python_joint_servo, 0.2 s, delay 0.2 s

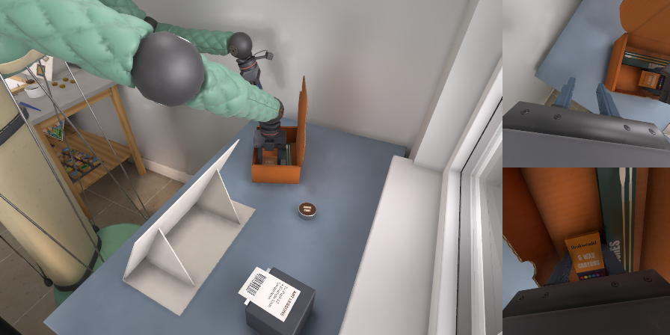R joints 68 14 -114 71 76 -56 -18, 770 22 21, 0 0 -100, 99 -12 0, 54. L joints 24 39 -41 103 34 -77 32, 755 261 162, 34 -5 -94, -14 -99 0, 41. Torso joints 925. Base. Camera 695 -821 700, 1 77 -64, 100 -4 -4
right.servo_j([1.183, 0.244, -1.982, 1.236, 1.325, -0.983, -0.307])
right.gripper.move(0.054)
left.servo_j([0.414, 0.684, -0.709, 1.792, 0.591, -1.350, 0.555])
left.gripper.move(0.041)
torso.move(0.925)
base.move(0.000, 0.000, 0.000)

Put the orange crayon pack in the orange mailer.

right.servo_j([1.181, 0.235, -1.978, 1.209, 1.336, -0.993, -0.328])
right.gripper.move(0.064)
